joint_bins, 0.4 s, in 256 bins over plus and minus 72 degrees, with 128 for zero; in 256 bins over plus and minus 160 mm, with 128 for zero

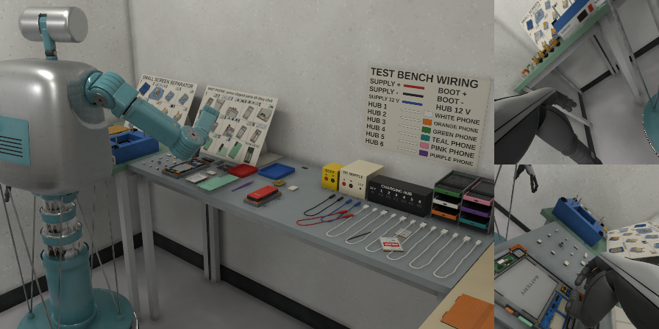R joints 35 44 -26 90 79 -78 -53, 477 -268 833, -4 -1 -100, 31 95 -2, 3, tips 17 34 106, 19 60 108, 7 44 70. L joints -66 -9 23 128 60 -29 -56, 80 305 720, 0 0 -100, -100 -1 0, 96, tips 15 12 123, 21 -106 124, 4 -106 125. Torso joints 297. Base. Camera -1157 -1361 1543, 83 42 -36, 45 -89 -1

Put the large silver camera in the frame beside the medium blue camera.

129 129 129 130 129 126 130 9 128 128 128 128 128 128 128 128 129 128 128 128 128 128 128 128 255 128 128 128 128 128 128 128 128 128 128 128 128 128
